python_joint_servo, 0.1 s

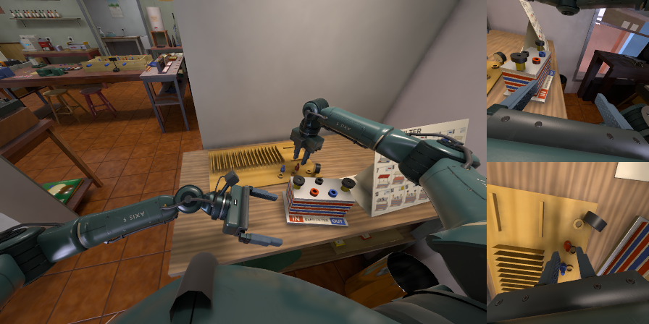R joints 72 48 -72 72 -103 91 92, 548 -347 78, -1 1 -100, -93 -36 0, 31. L joints 57 26 -83 110 -69 31 -55, 299 -137 134, -26 -92 -29, -96 28 0, 110. Torso joints 424. Base. Camera 111 -18 509, 73 -16 -67, -21 -98 0
right.servo_j([1.256, 0.831, -1.249, 1.260, -1.789, 1.590, 1.602])
right.gripper.move(0.031)
left.servo_j([0.988, 0.458, -1.447, 1.917, -1.209, 0.542, -0.953])
left.gripper.move(0.110)
torso.move(0.424)
base.move(0.000, 0.000, 0.000)

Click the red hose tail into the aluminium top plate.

right.servo_j([1.221, 0.821, -1.258, 1.241, -1.803, 1.545, 1.593])
